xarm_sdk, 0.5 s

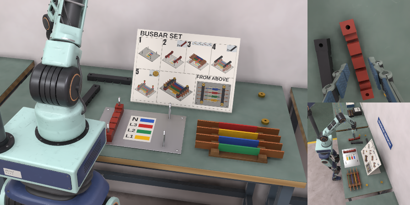R 438 215 70, 0 0 -100, -18 98 0, 45. Base. Camera -726 -442 860, 81 19 -55, 25 -97 3
arm.set_servo_cartesian([438.4, 214.8, 70.4, -180.0, -0.2, -169.8])
arm.set_gripper_position(274)
base.move(0.0, 0.0, 0.0)

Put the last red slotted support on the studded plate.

arm.set_servo_cartesian([441.3, 213.8, 45.3, -180.1, 0.0, -169.7])
base.move(-0.2, 0.2, 0.0)
